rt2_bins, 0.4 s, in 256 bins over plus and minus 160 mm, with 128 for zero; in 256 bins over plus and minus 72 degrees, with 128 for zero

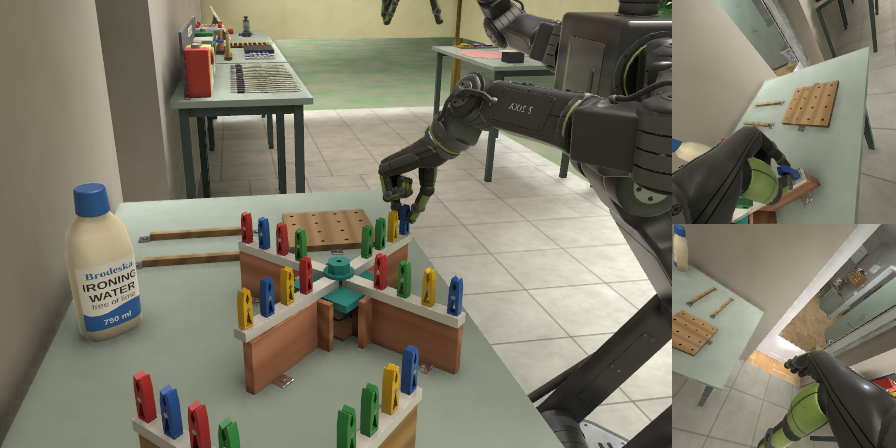R 353 -383 383, 0 0 -100, 100 0 0, 96, tips 15 -12 123, 21 106 124, 4 106 125, -13 107 122, -28 104 102. L 409 170 121, 3 -2 -100, -84 55 -4, 0, tips 15 -37 123, 16 -57 125, 6 -45 63, -10 -42 56, -22 -42 51. Base. Camera 506 1062 464, 1 -93 -38, -100 -2 0

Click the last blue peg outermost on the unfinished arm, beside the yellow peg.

0 128 128 128 128 128 128 0 128 128 128 128 128 128 128 128 128 128 128 128 128 128 128 127 128 128 128 128 126 255 128 129 128 128 128 128 128 128 128 128 128 128 128 128 128 128 128 128
